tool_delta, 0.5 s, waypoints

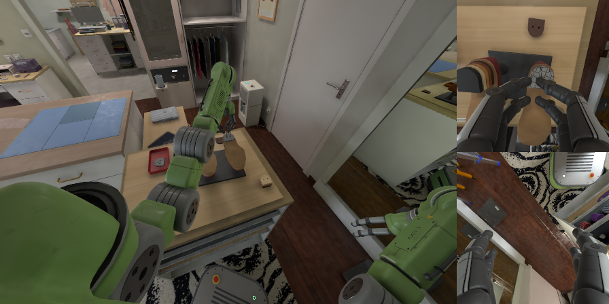R 528 591 145, 0 100 0, -94 0 34, 126, tips 18 -74 147, 18 74 147, -18 74 147, -18 -74 147. L -19 475 600, 0 100 0, 95 0 31, 6, tips 19 12 146, 18 -10 147, -18 -11 147, -18 12 147. Base. Head 20 47. Camera 696, 0 73 68, 100 0 0

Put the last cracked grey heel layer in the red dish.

R500500500500500500500i500500500m500500500r500500500 L498506502500500500527t500515500i500483500m500483500r500515500 B500500500 E497500
